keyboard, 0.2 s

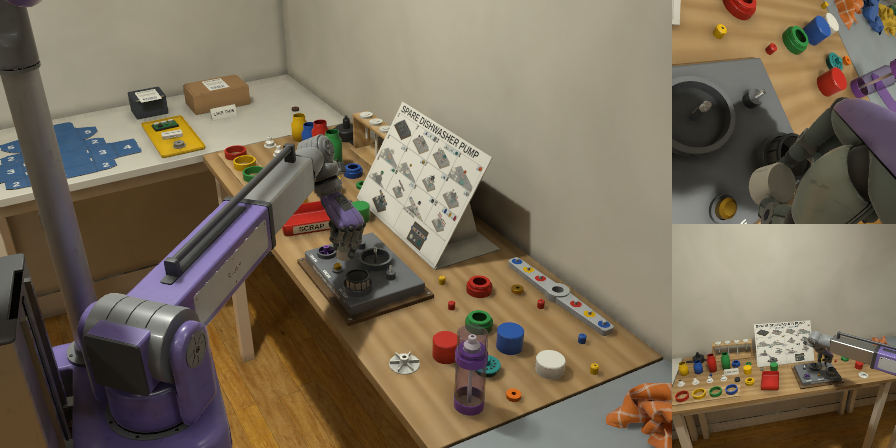R -24 904 1451, -21 98 -4, 77 14 -62, 8, tips 15 28 122, 15 69 123, 7 32 70, -8 28 64, -17 31 57. Base. Camera 1856, -2 50 87, 100 5 0

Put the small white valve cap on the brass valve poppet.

> a12 f16 w12 q1 x8
